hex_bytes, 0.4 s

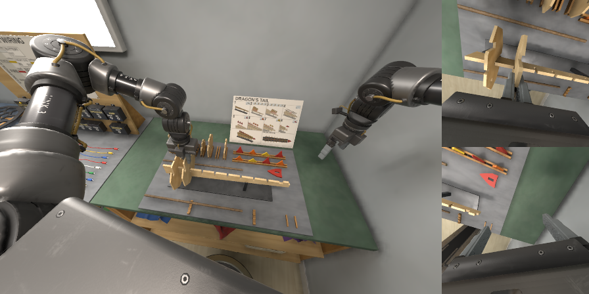R 446 444 385, 0 100 0, 91 0 42, 110. L -147 513 390, 0 100 0, 99 0 -15, 6. Base. Camera 728, 0 74 68, 100 0 0

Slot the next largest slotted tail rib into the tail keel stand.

8008008008008008000007FE7FD930800800800FFF800800800
